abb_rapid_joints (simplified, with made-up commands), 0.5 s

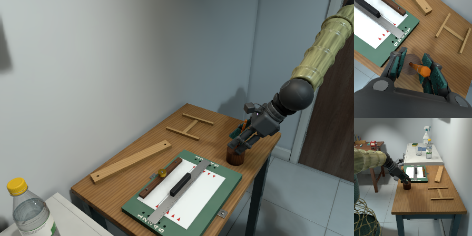R joints 126 36 67 135 -109 -59 -98, 600 17 859, 55 25 -79, 42 -91 0, 40. Torso joints 397. Base. Camera 308 639 1375, 56 -63 -53, -76 -64 -4
MoveAbsJ [125.9,35.7,67.0,135.0,-108.9,-59.4,-97.6], v10, fine, tool0;
g_MoveTo 39.8;
Set_torso [397.4];
Set_base [0.0,0.0,0.0];

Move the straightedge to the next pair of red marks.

MoveAbsJ [127.0,36.2,68.2,134.8,-106.4,-59.9,-99.0], v30, fine, tool0;
g_MoveTo 45.1;
Set_base [-0.1,0.0,0.0];
